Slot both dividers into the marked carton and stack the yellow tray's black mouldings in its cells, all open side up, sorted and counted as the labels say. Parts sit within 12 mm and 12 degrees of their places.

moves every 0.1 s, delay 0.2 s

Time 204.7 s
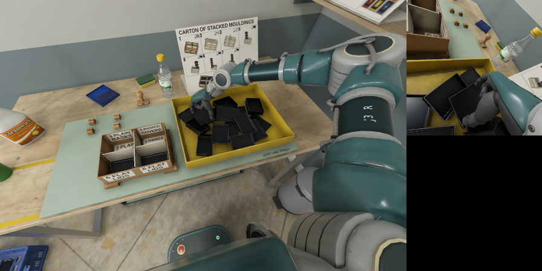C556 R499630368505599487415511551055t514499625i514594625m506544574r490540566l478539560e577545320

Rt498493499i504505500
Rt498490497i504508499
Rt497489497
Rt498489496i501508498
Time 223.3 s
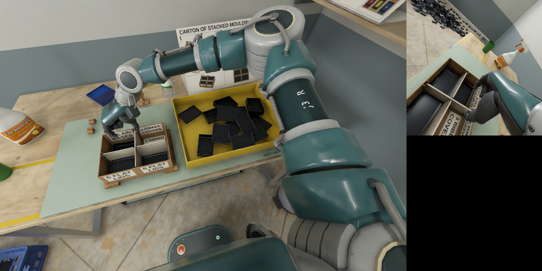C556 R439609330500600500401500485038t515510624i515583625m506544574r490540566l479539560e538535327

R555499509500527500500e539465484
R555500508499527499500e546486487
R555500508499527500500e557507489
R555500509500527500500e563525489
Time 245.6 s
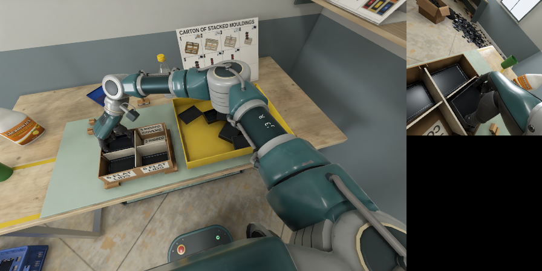C556 R423627327501600500422500438049t508501625i519587626m506544574r490540566l479539560e515562325

R499504499
hold
Rt501498499i503510499
R500503499501500499500t501501499i504511499
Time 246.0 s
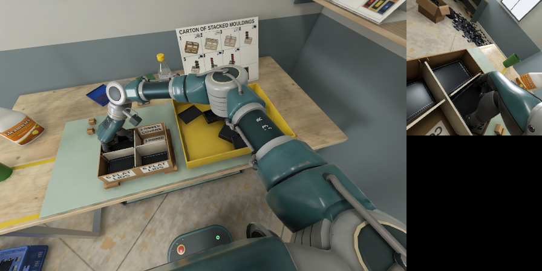C556 R422630328500600500422500438049t508502625i519587626m506544574r490540566l479539560e515564325

Rt501501499i505511499
Rt501499499i505511498
Rt505498500i499507499
Rt505502500i491496499
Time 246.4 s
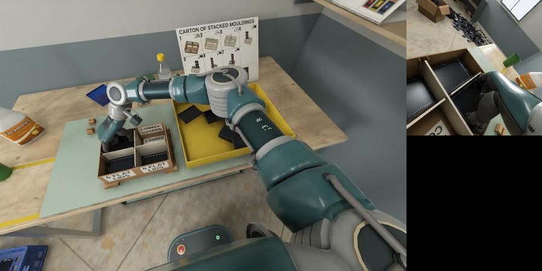C556 R422630328500600500422500438045t510507624i523592626m506544574r490540566l479539560e515564325

R500500498
R500498499
R499497499i498495500
R499493499t501509500i500491500r500500499l500500499
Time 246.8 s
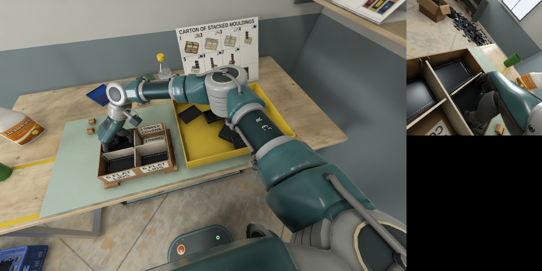C556 R422630328500600500422501438041t515510624i515588625m506544574r490540566l479539560e515564325

R500488498t501521498i501479499m500500497r500500497l500500498
R500476499500503500500t500499500i500499500m500500499r500500499l500500499
R500464499500508500500m500500501r500500501l500500501
R503459502500517500500m500500502e516467507
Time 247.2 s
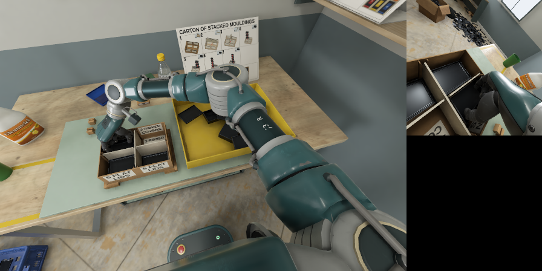C556 R423625327501600500421501439021t516523624i515573625m506544572r490540564l479539558e516561326

R507463505501527500500e524459506
R515474511501533501500e531460505
R524486517500534501500e535461502
R531495523500535501500e533462499
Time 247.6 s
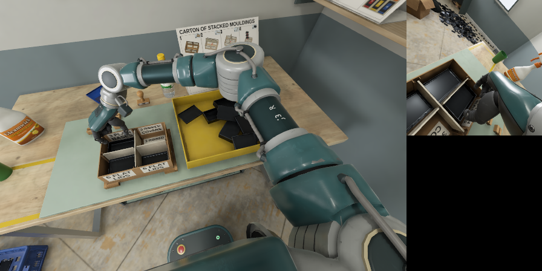C556 R425611330501600501406501467038t515510624i515583625m506544574r490540566l478539560e525546328

R534497526500535501500e528459495
R534498525500535501500
R535499525500535500500e517465491
R534499525500535500500e521484495
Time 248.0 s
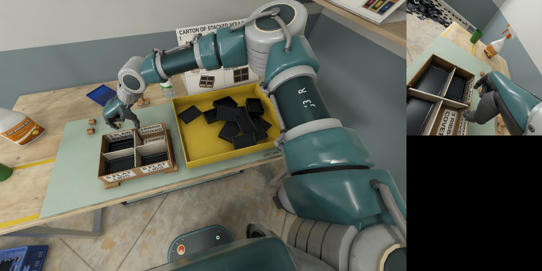C556 R438610340500600500401500515038t515510624i515583625m506544574r490540566l478539560e536530326

R534500526500535500500e524496498
R534499527501535501500
R534499526501535501500
R534499526500535501500
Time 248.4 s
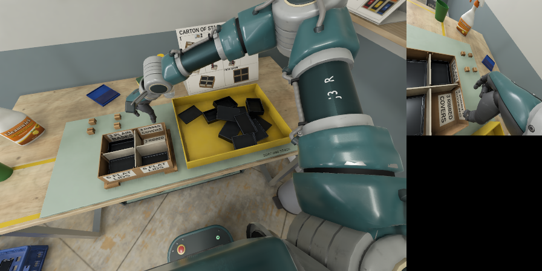C556 R452610350499600500419500559038t515510624i515583625m506544574r490540566l478539560e545525324

R534499526500536500500e511500499
R534499526500535500500e506499499
R534499525500535500500e504499499
R534499526500535500500e507510502
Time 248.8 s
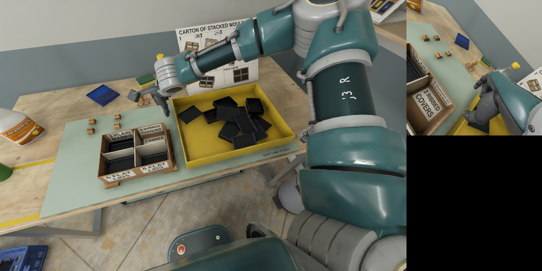C556 R467610361499600500457499590038t515510624i515583625m506544574r490540566l478539560e550525324

R534500525500535500500e505515504
R532506524500535500500e499515505
R528514520500534500500e491512505
R518525513500529500500e484517507
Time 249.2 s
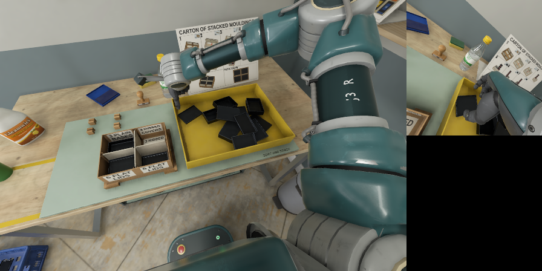C556 R479610370498600500498500600038t515510624i515583625m506544574r490540566l478539560e553529325

R508534506500523500500e480522508
R502528500500514500500
R500514499
hold
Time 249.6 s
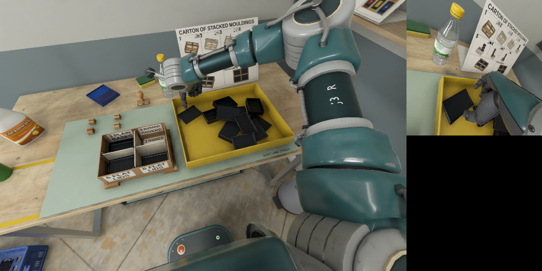C556 R486622375498600500537501593038t515510624i515583625m506544574r490540566l478539560e547536327

hold
hold
R499511498500501499500
R500523497500501498500
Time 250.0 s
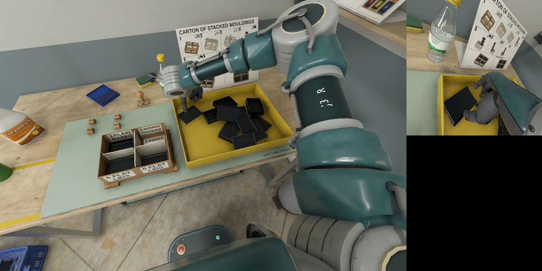C556 R486622375498600500538501593038t515510624i515583625m506544574r490540566l478539560e546536327

R500531496
R500528497e497527504
R500521497e499524503
R500513499
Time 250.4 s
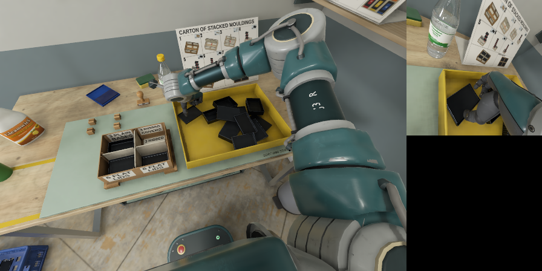C556 R486633375500600500538500592038t515510624i515583625m506544574r490540566l478539560e544543329

R499505499
hold
hold
hold
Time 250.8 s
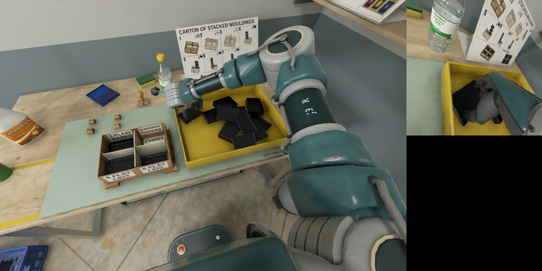C556 R486636375500600500538500592038t515510624i515583625m506544574r490540566l478539560e545547329

R500500499
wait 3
Rt499491500i503508500
R499500499t498489500i503506500
Rt497489500i503508500
Rt497489499i504508499
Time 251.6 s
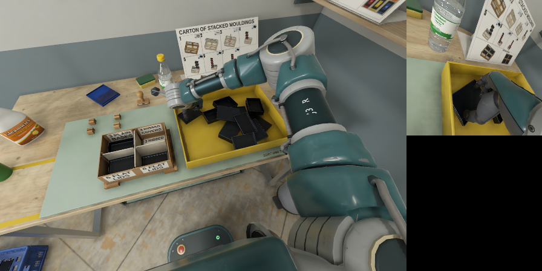C556 R486636375500600500538500592044t515507624i516587626m506544574r490540566l478539560e545547329

Rt498490498
Rt499491498i503506499
Rt498490498i503507499
Rt498489498i503508499
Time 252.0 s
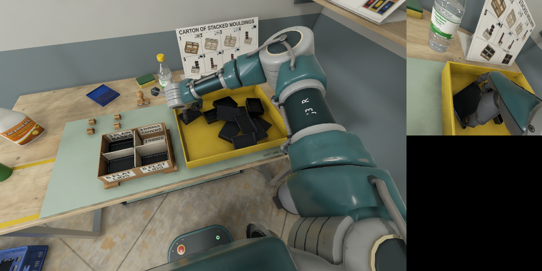C556 R486636375500600500538500592056t512497624i521592625m506544574r490540566l478539560e544547329

Rt498488497
Rt498486496
Rt499488497i499508499
Rt500491498i498508499
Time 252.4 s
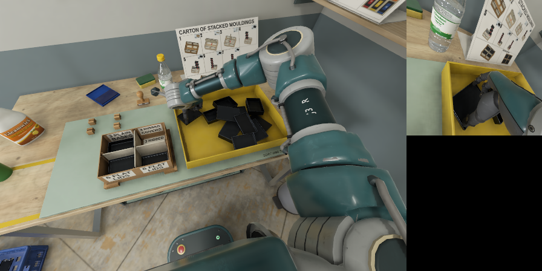C556 R486636375500600500538500592056t511496625i522591626m506544574r490540566l478539560e544547329

hold
Rt501501500i500498501
Rt501498498i503507499
Ri504508499
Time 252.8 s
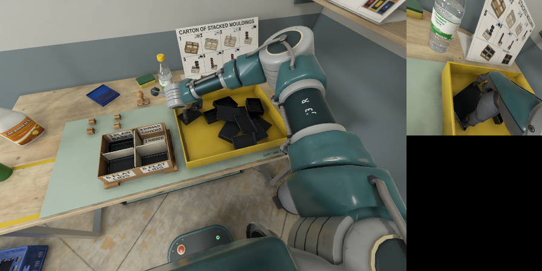C556 R486636375500600500538500592057t511496625i520590626m506544574r490540566l478539560e544547329

Rt502502499i504508499
Rt502499500i503508499
Ri501508499
Rt501496500i499508498
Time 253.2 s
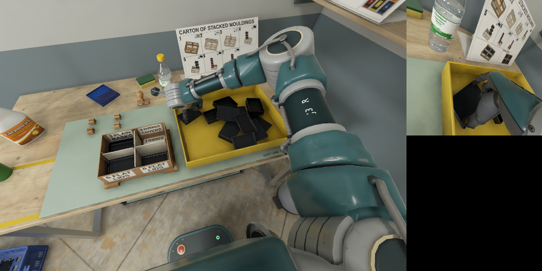C556 R486636375500600500538500592055t513499624i524594626m506544574r490540566l478539560e545547329

hold
hold
hold
R500497499
